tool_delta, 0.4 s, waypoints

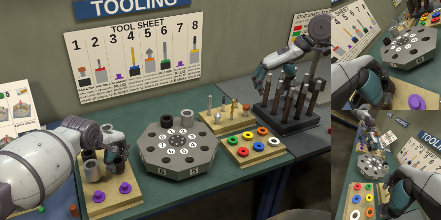R 358 522 855, 0 100 0, -98 -1 20, 45, tips 22 25 153, 34 91 155, 9 91 154. L -192 692 682, -1 100 0, -31 0 -95, 41, tips 22 -27 153, 34 -89 154, 8 -89 154. Base. Camera 766, -2 57 82, 100 4 0

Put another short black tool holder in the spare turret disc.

R500500499500500500501t500500500i500500500m500500500 L518490436500500500485t503470491i498516496m500515495 B500500500
